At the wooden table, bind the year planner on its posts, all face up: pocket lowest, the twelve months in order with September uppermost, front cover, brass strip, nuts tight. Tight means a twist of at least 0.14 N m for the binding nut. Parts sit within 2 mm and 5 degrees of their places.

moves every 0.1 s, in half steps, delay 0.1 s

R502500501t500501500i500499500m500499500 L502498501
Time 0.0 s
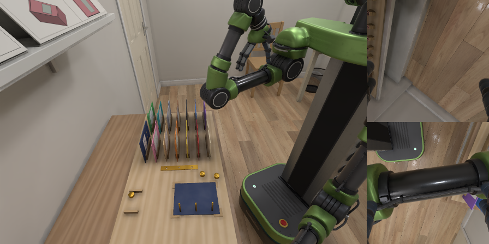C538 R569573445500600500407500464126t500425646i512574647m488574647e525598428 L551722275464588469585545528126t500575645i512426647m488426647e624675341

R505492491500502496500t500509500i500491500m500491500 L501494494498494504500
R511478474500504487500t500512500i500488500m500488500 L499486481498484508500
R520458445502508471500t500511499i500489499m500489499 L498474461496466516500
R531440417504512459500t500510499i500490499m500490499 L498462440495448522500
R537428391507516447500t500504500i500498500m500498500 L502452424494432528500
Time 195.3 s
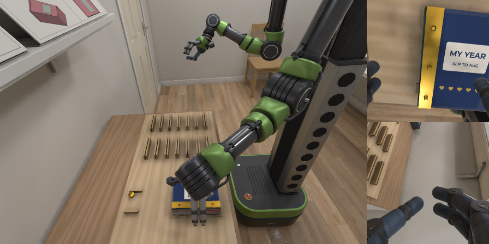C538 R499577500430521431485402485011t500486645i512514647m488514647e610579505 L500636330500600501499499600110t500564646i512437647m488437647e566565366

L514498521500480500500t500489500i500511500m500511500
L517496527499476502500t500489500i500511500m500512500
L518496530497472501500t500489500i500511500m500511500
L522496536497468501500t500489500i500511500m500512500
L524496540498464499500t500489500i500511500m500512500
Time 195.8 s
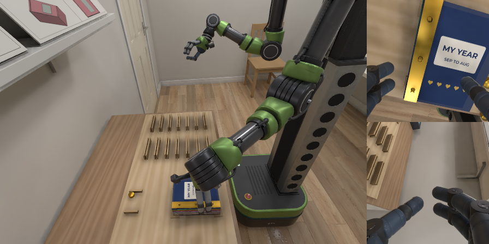C538 R499577500430521431485402485011t500486645i512514647m488514647e610579505 L503636335500600500484500599081t500549646i512451647m488452647e572569371

L527496544498460499500t500489500i500512500m500512500
L528496546498456499500t500488500i500512500m500512500
L528496549498454499500t500488500i500512500m500512500
L530496550498452499500t500488500i500512500m500512500
L530496550498452499500t500498500i500502500m500501500
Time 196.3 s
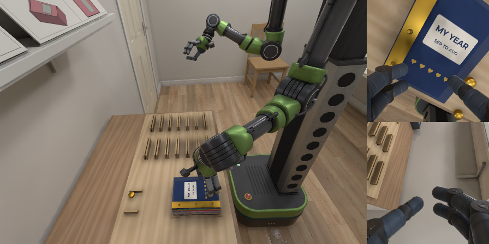C538 R499577500430521431485402485011t500486645i512514647m488514647e610579505 L508635344501600498454502589045t500532646i512469647m488470647e583575381

L530496550498450499500t500492498i500506499m500506499
L530496550498450499500t500495500i500504500m500504500
L530496550498452499500t500495500i500505500m500505500
L530496550498452499500t500496499i500504499m500503499
L530496550498452499500t500488496i500510497m500510497
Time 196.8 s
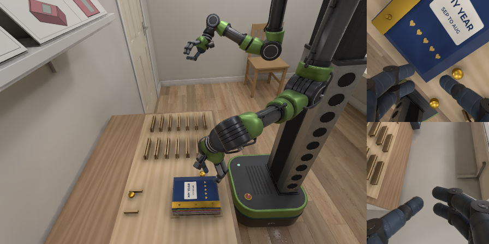C538 R499577500430521431485402485011t500486645i512514647m488514647e610579505 L514635354503600497426504567030t500523646i512476647m488477647e596578391

L530496550500452500500t500501500i500501500m500501500
L530496550500452500500t500504501i500499501
L529496547498450499500t500506502
L529496547498452499500
L528496546498454499500
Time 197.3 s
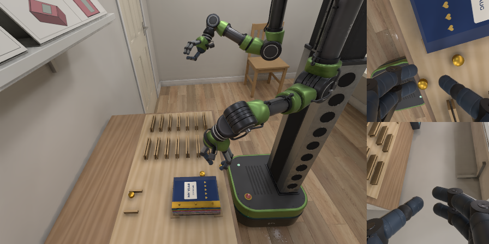C538 R499577500430521431485402485011t500486645i512514647m488514647e610579505 L521634365505600498406506533027t500523645i512479646m488479646e611579401

L527496544500456500500
L524498540500460500500
L522502535501464498500
L519512528501472498500
L512520520500480500500
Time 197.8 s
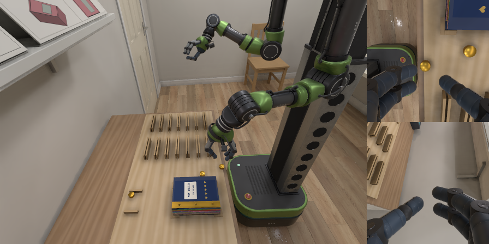C538 R499577500430521431485402485011t500486645i512514647m488514647e609579505 L525634373506600500400506507027t500523645i512478647m488479646e619578403

L510526512500488500500
L507530508
L504530505500496500500
L504530502
L502526501
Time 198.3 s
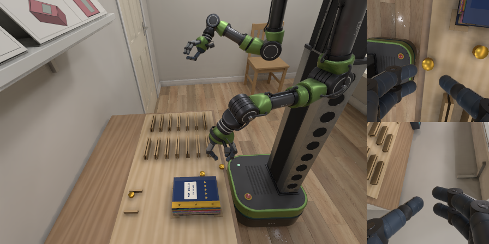C538 R499577500430521431485402485011t500486645i512514647m488514647e609579505 L527640376507600500400507499027t500523645i512478647m488479646e622577403

L502524501
L502518501
L503514499
hold
hold
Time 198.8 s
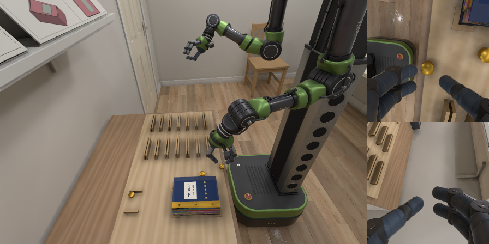C538 R499577500430521431485402485011t500486645i512514647m488514647e609579505 L527644376507600500400507499027t500523645i512478647m488479646e622577403

hold
L502512501
L502524501
L503532499
L503532499
L503530499
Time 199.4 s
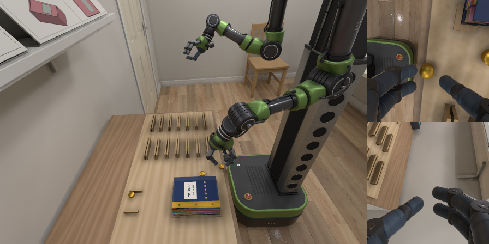C538 R499577500430521431485402485011t500486645i512514647m488514647e609579505 L527648376507600500400507499027t500523645i512478647m488479646e621577403

L503524499
L503516499
hold
hold
hold
